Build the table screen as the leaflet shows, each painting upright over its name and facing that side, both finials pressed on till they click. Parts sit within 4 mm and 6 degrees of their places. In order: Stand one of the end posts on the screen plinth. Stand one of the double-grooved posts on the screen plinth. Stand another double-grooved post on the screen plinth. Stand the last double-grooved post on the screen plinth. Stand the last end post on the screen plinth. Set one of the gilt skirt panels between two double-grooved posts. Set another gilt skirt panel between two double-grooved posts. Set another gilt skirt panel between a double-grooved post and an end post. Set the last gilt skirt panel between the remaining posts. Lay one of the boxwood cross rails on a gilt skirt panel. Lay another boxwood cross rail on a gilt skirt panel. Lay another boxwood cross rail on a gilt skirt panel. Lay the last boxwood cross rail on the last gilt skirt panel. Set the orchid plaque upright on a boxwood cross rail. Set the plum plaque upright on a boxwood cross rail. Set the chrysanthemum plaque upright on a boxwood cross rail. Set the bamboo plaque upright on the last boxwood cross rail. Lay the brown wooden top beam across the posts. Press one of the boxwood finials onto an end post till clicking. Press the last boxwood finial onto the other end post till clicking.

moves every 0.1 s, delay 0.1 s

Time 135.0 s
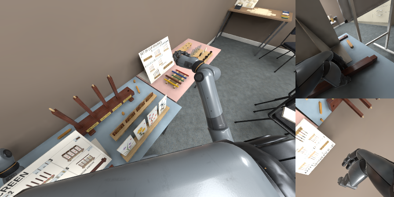C555 R551583391509499600401506509036t517521624i526573624m506573624r487540567e581614262 L338672228485598484427500569020t517472624i525435625m506435624r487459566e374567216 E488555

L499494500t504465486i499517494m500515494
L500485500t504467486i499517494m500515494r500500497
L501478500t503475490i499514495m500512495r500500497
L501478500t503479492i499513496m500511496
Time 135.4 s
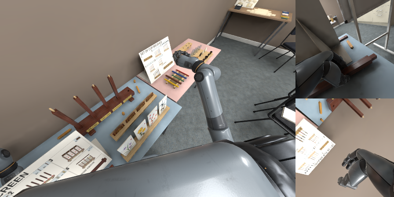C555 R551583391509499600401506509036t517521624i526573624m506573624r487540567e582613261 L338668229485598484427500569016t516468623i525436624m506435624r487459563e374562214 E488555

L500484500t504475490i499515495m500513495r500500497
L499492500t504472488i499516494m500514494r500500497
Lt505469486i499518494m500516493
Lr500499497
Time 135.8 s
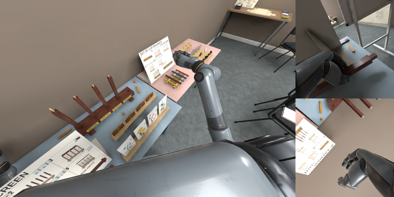C555 R551583391509499600401506509036t517521624i526573624m506573624r487540567e581614261 L338663228485598484427500569016t516468623i525436624m506436624r487459559e373558213 E488555

hold
R500500499t500497500i500503500m500503500 L501499500
R497500497504501500500t500495500i500505500m500505500 Lr500499499
R492501495509502501500
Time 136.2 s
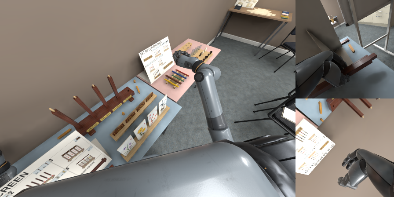C555 R551583391509499600401506509037t517520624i526574624m506573624r487540567e581614261 L338663228485598484427500569015t516468623i525436625m506436624r487458557e373558213 E488555

R486501491515503501500
R480500487519503501500
R477499482520499498500
R476498479519494495500
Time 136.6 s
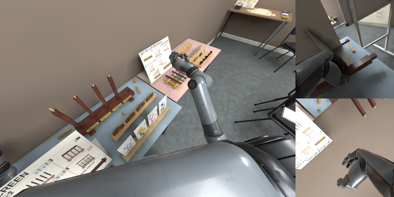C555 R544582386512475596401502513046t517516624i526578624m506578624r487540567e582614252 L338663228485598484427500569015t516467623i525436625m506436624r486458556e374558213 E488555

R481498480513490493500
R486498482508488491500e573438517
R485496482506486489500e559433522
R481494479506482486500e548425526
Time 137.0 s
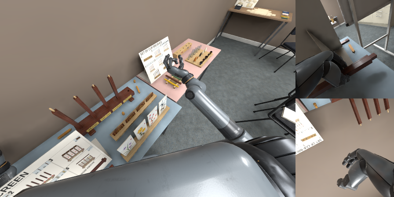C555 R535580378497458591401510502046t517516624i526578624m506578624r487540567e605598256 L338663229485598484427500569015t516467623i525436625m506436624r486458556e373558213 E488555

R478492476506478483500
R478493475504477481500
R480495477503478480500
R480497480501479479500
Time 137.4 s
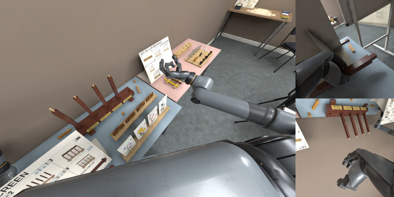C555 R524577366455458579412538470046t517516624i526578624m506578624r487540567e622555270 L338663229485598484427500569015t516467623i525436625m506436624r486458556e373558213 E488555

R480499482499480478500
R480500483497480478500
R480501483497480478500
R480501483497481477500
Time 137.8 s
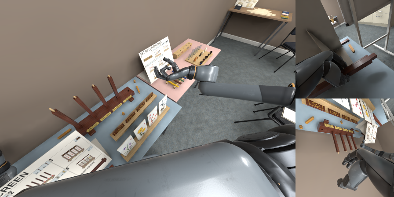C555 R515578357424479561441561447046t517516624i526578624m506578624r487540567e620539278 L338663229485598484427500569015t516467623i525436625m506436624r486458556e373558213 E488555

R479502484497481477500
R475501484497480477500
R471499485497480478500
R467497487498482480500
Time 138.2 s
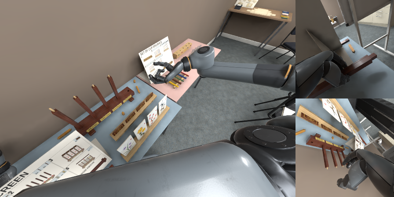C555 R504580348407510536481571432046t517516624i526578624m506578624r487540567e613539290 L338663229485598484427500569015t516467623i525436625m506436624r486458556e373558213 E488555

R465495489499484482500
R471495492500488487500
R480495494500492492500
R490497496 Lt506470487i498518493
